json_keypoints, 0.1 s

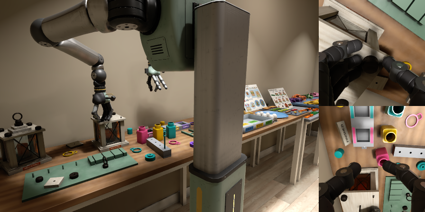R 478 -198 324, -1 0 -100, -100 7 1, 29, tips 0 -24 145, 23 102 129, 0 23 146, -23 101 131. L 508 147 186, 0 0 -100, -33 94 0, 29, tips 0 24 145, 23 -22 146, 0 -22 147, -23 -22 146. Base. Camera -416 543 426, 74 -65 -18, -66 -75 -2
{"right": {"points": [478.7, -198.4, 443.5, 502.5, -200.0, 323.4, 453.2, -196.7, 323.7], "thumb": [0.0, -24.5, 144.9], "index": [23.0, 102.5, 129.3], "middle": [0.0, 22.6, 146.4], "ring": [-23.0, 100.7, 130.9]}, "left": {"points": [507.8, 147.0, 306.0, 499.8, 170.5, 186.1, 516.1, 124.5, 186.0], "thumb": [0.0, 24.2, 145.2], "index": [23.0, -21.8, 146.4], "middle": [0.0, -22.3, 146.7], "ring": [-23.0, -22.0, 146.3]}, "base": [0.0, 0.0, 0.000]}

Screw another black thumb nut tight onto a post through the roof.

{"right": {"points": [478.6, -198.5, 443.6, 502.7, -199.9, 323.5, 453.0, -196.6, 323.8], "thumb": [0.0, -25.0, 144.8], "index": [23.0, 101.7, 129.7], "middle": [0.0, 22.4, 146.4], "ring": [-23.0, 103.5, 128.3]}, "left": {"points": [507.8, 147.0, 305.5, 500.6, 168.4, 185.6, 515.3, 126.5, 185.4], "thumb": [0.0, 20.2, 145.2], "index": [23.0, -18.8, 146.4], "middle": [0.0, -18.3, 146.7], "ring": [-23.0, -19.0, 146.3]}, "base": [0.0, -0.1, 0.000]}
